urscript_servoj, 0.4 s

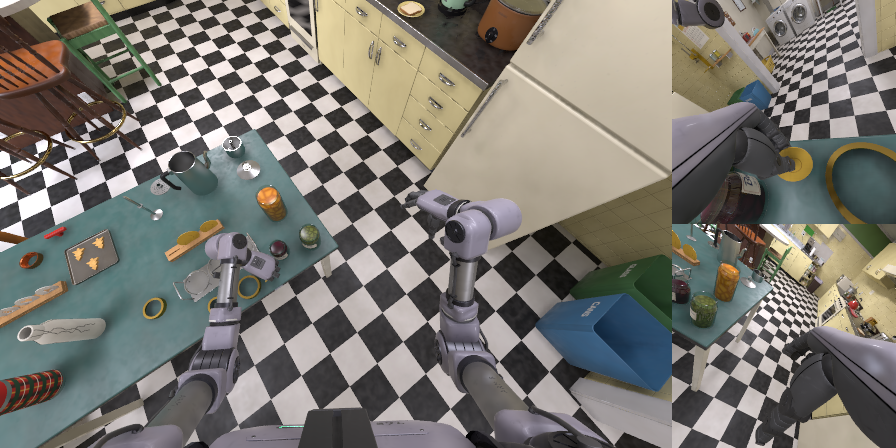R joints 9 11 127 27 -100 -15, 460 -250 286, 0 0 -100, 87 50 0, 96, tips 15 -12 123, 26 105 124, 5 106 125, -16 106 122, -40 102 103. L joints 5 9 88 45 -107 -108, 352 243 42, -1 -2 -100, 42 91 -2, 3, tips 15 -38 126, 21 -56 126, 5 -56 126, -11 -53 122, -29 -54 110. Torso joints 661. Base. Camera 216 -2 888, 37 -1 -93, -3 -100 0
servoj([0.1496, 0.1846, 2.2207, 0.4793, -1.7374, -0.2598]) # right
rq_move(0) # right
set_thumb([0.015, -0.012, 0.123]) # right
set_index([0.026, 0.105, 0.124]) # right
set_middle([0.005, 0.106, 0.125]) # right
set_ring([-0.016, 0.106, 0.122]) # right
set_little([-0.040, 0.102, 0.103]) # right
servoj([0.0837, 0.1631, 1.5341, 0.7935, -1.8698, -1.8935]) # left
rq_move(248) # left
set_thumb([0.015, -0.038, 0.126]) # left
set_index([0.021, -0.056, 0.126]) # left
set_middle([0.005, -0.056, 0.126]) # left
set_ring([-0.011, -0.053, 0.122]) # left
set_little([-0.029, -0.054, 0.110]) # left
set_torso([0.661])
set_base([0.000, 0.000, 0.0000])

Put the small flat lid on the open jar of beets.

servoj([0.0754, 0.1757, 1.6085, 0.8251, -1.9164, -1.8301]) # left
rq_move(255) # left
set_thumb([0.016, -0.053, 0.120]) # left
set_index([0.021, -0.050, 0.124]) # left
set_middle([0.005, -0.054, 0.124]) # left
set_ring([-0.011, -0.051, 0.122]) # left
set_little([-0.029, -0.052, 0.110]) # left
